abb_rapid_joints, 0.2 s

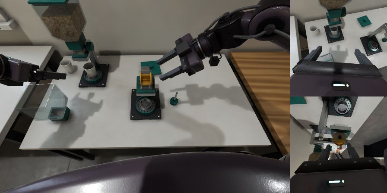R joints 75 73 -58 125 -60 27 62, 426 -112 270, 12 74 -66, -99 3 -15, 54. L joints 56 88 -33 130 -69 3 -73, 472 275 267, 57 -29 -77, -46 -89 0, 110. Torso joints 670. Base. Camera 123 -10 588, 54 -8 -84, -14 -99 0
T_ROB_R: MoveAbsJ [74.7,72.8,-57.7,124.8,-60.3,26.9,61.9], vmax, fine, tool0;
T_ROB_R: g_MoveTo 54.0;
T_ROB_L: MoveAbsJ [56.0,88.5,-33.4,129.9,-69.3,3.0,-72.5], vmax, fine, tool0;
T_ROB_L: g_MoveTo 110.0;
Set_torso [670.3];
Set_base [0.0,0.0,0.0];

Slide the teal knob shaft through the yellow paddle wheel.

T_ROB_R: MoveAbsJ [74.4,75.5,-58.6,126.0,-60.8,25.5,51.4], vmax, fine, tool0;
T_ROB_R: g_MoveTo 63.3;
T_ROB_L: MoveAbsJ [56.0,88.4,-33.4,129.9,-69.4,2.9,-72.5], vmax, fine, tool0;
Set_base [0.1,0.2,0.0];
